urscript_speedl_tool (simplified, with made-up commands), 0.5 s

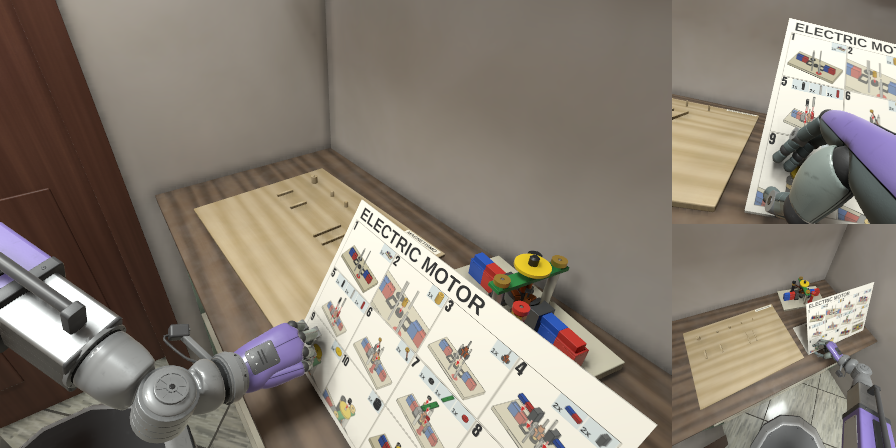R -82 526 425, 21 76 61, 86 -44 25, 26, tips 15 27 122, 24 68 123, 6 68 123, -9 32 78, -18 32 70. Base. Camera 584, -2 57 82, 100 3 0

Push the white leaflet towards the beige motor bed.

speedl(in_tool([-0.002, -0.001, 0.002, 0.00, 0.00, 0.00]), a=5)
rq_move(182)
set_thumb([0.000, 0.000, 0.000])
set_index([0.000, 0.000, 0.000])
set_middle([0.000, 0.000, 0.000])
set_ring([0.000, 0.000, 0.000])
set_little([0.000, 0.000, 0.000])
set_base([0.000, 0.000, 0.000])
